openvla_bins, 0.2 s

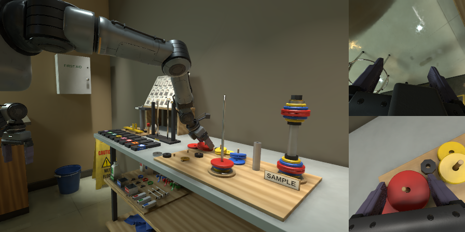R 170 145 1017, 55 71 45, 42 23 -88, 83. L -660 186 808, -1 99 12, 99 3 -15, 94. Base. Camera 309, 1 -99 -12

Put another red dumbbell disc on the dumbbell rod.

128 107 125 128 128 128 197 128 128 128 128 128 128 255 128 128 128
